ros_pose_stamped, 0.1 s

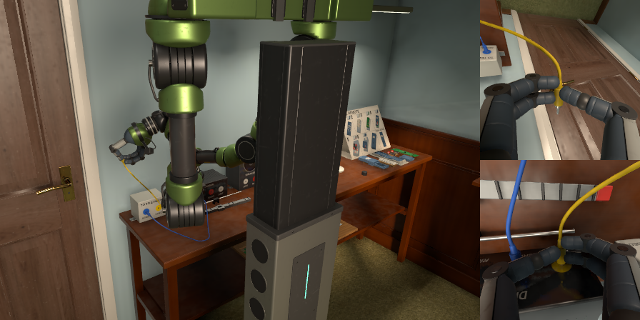R 574 -86 39, 6 14 -99, -6 99 13, 1, tips 0 -8 126, 12 10 130, -12 11 131. L 422 259 364, 41 42 -81, -14 90 40, 1, tips 0 8 126, 12 -9 130, -12 -11 131. Base. Camera -696 657 820, 73 -58 -37, -62 -79 2
right_pose: {position: {x: 0.5742, y: -0.0862, z: 0.0390}, orientation: {x: -0.026, y: 0.997, z: 0.067, w: 0.034}}
right_gripper: {position: 0.0014}
right_thumb: {thumb_x: 0.0000, thumb_y: -0.0082, thumb_z: 0.1262}
right_index: {index_x: 0.0115, index_y: 0.0097, index_z: 0.1298}
right_middle: {middle_x: -0.0115, middle_y: 0.0111, middle_z: 0.1310}
left_pose: {position: {x: 0.4224, y: 0.2595, z: 0.3639}, orientation: {x: -0.024, y: 0.950, z: 0.218, w: 0.222}}
left_gripper: {position: 0.0010}
left_thumb: {thumb_x: 0.0000, thumb_y: 0.0078, thumb_z: 0.1256}
left_index: {index_x: 0.0115, index_y: -0.0092, index_z: 0.1302}
left_middle: {middle_x: -0.0115, middle_y: -0.0114, middle_z: 0.1308}
base: {forward: 0.0000, left: 0.0000, turn_left: 0.000}

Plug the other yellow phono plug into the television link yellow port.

right_pose: {position: {x: 0.5751, y: -0.0868, z: 0.0393}, orientation: {x: -0.027, y: 0.997, z: 0.068, w: 0.036}}
right_gripper: {position: 0.0000}
right_thumb: {thumb_x: 0.0000, thumb_y: -0.0002, thumb_z: 0.1202}
right_index: {index_x: 0.0115, index_y: 0.0016, index_z: 0.1248}
right_middle: {middle_x: -0.0115, middle_y: 0.0021, middle_z: 0.1240}
left_pose: {position: {x: 0.4230, y: 0.2594, z: 0.3638}, orientation: {x: -0.023, y: 0.950, z: 0.218, w: 0.222}}
left_gripper: {position: 0.0000}
left_thumb: {thumb_x: 0.0000, thumb_y: -0.0127, thumb_z: 0.1082}
left_index: {index_x: 0.0115, index_y: 0.0108, index_z: 0.1168}
left_middle: {middle_x: -0.0115, middle_y: 0.0105, middle_z: 0.1160}
base: {forward: -0.0002, left: 0.0000, turn_left: 0.000}
